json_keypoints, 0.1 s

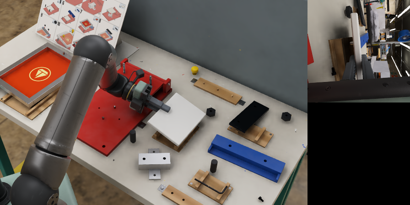R 511 253 63, 65 -72 -25, 13 -22 97, 12. Base. Camera 77 -659 1121, 28 65 -71, 92 -39 0
{"arm": {"points": [432.9, 338.8, 92.5, 509.4, 256.3, 47.8, 513.4, 249.5, 78.3]}, "base": [0.0, 0.0, 0.000]}

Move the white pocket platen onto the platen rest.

{"arm": {"points": [432.8, 339.5, 84.7, 510.0, 255.7, 45.8, 512.5, 251.4, 65.2]}, "base": [0.0, 0.1, 0.000]}
